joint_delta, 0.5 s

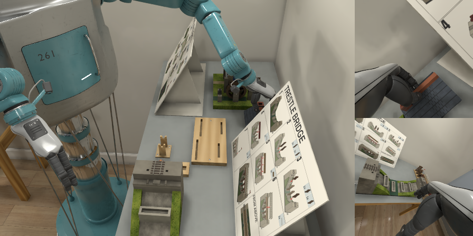R joints 34 39 -37 137 27 -104 53, 405 -188 238, 0 0 -100, 100 0 0, 96, tips 15 -12 123, 21 106 124, 4 106 125. L joints 60 63 -89 78 32 -47 89, 507 508 64, 4 2 -100, -76 -65 -4, 7, tips 15 -35 124, 21 -57 125, 4 -57 125. Torso joints 412. Base. Camera 955 -299 768, -58 51 -63, 69 73 -4

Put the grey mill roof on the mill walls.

L510513506521510486489493t502482493i499512495m500507497
